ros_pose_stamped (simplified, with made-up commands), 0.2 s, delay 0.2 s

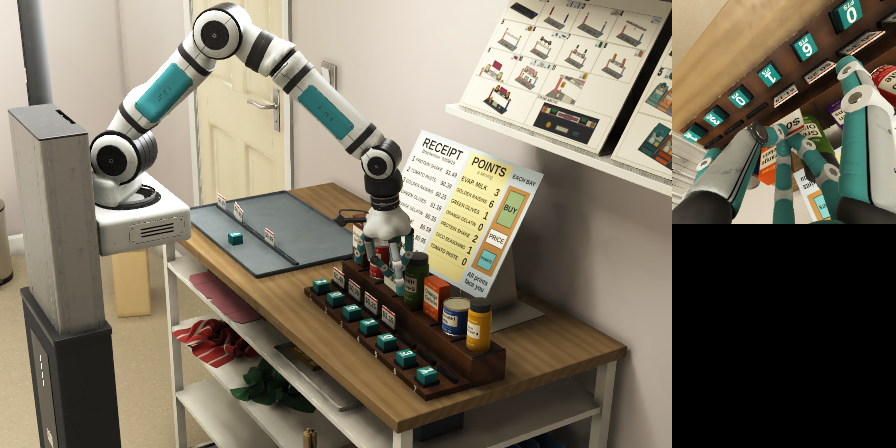R 502 -376 160, 11 1 -99, 99 -4 11, 2, tips 0 -6 146, 89 -29 145, 6 8 147, -6 8 148, -89 -29 145. Base. Camera -550 -1974 1003, 46 81 -36, 87 -50 0
pose: {position: {x: 0.5020, y: -0.3755, z: 0.1598}, orientation: {x: 0.721, y: 0.690, z: 0.042, w: 0.037}}
gripper: {position: 0.0017}
thumb: {thumb_x: 0.0000, thumb_y: -0.0064, thumb_z: 0.1463}
index: {index_x: 0.0892, index_y: -0.0288, index_z: 0.1452}
middle: {middle_x: 0.0061, middle_y: 0.0081, middle_z: 0.1471}
ring: {ring_x: -0.0063, ring_y: 0.0078, ring_z: 0.1475}
little: {little_x: -0.0891, little_y: -0.0291, little_z: 0.1448}
base: {forward: 0.0000, left: 0.0000, turn_left: 0.000}

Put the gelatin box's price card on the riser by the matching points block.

pose: {position: {x: 0.5018, y: -0.4393, z: 0.1192}, orientation: {x: 0.722, y: 0.690, z: 0.040, w: 0.040}}
gripper: {position: 0.0000}
thumb: {thumb_x: 0.0000, thumb_y: 0.0017, thumb_z: 0.1422}
index: {index_x: 0.0892, index_y: -0.0287, index_z: 0.1453}
middle: {middle_x: -0.0007, middle_y: 0.0009, middle_z: 0.1414}
ring: {ring_x: 0.0004, ring_y: 0.0002, ring_z: 0.1419}
little: {little_x: -0.0897, little_y: -0.0293, little_z: 0.1445}
base: {forward: 0.0000, left: 0.0003, turn_left: 0.000}
